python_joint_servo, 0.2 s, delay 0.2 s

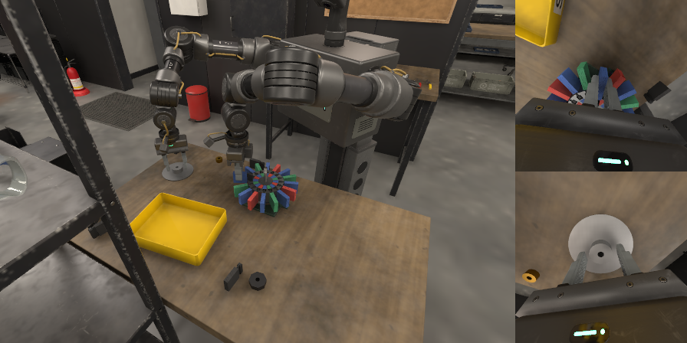R joints 103 26 -123 92 -62 11 -96, 562 -240 27, 0 0 -100, 95 -31 0, 54. L joints 110 3 -110 110 -66 12 -23, 434 27 98, 0 0 -100, -64 -77 0, 11. Torso joints 715. Base. Camera 768 651 641, -43 -67 -60, -83 55 -1
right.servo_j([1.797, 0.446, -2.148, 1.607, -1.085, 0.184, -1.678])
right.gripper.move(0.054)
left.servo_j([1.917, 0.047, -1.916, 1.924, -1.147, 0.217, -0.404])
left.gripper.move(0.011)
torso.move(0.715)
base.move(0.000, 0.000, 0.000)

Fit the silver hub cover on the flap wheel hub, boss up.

right.servo_j([1.779, 0.442, -2.152, 1.594, -1.077, 0.177, -1.684])
right.gripper.move(0.000)
left.servo_j([1.862, 0.036, -1.947, 1.906, -1.134, 0.161, -0.416])
left.gripper.move(0.000)
